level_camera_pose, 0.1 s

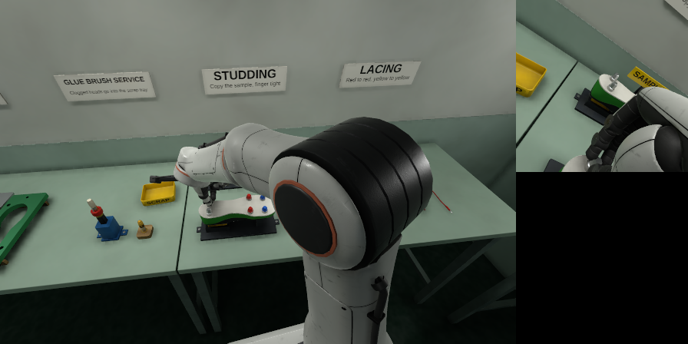R -169 614 551, -1 100 0, -1 0 100, 2, tips 20 53 176, 34 76 178, 9 77 177, -14 60 80, -31 59 72. Base. Camera 761, 0 67 75, 100 0 0
R458654388499600500499500600002t500500500i500500500m500500500r500500500l500500500 B500500500

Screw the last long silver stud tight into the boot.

R458653388500600500531500595000t503511496i498494498m500496498l501500501
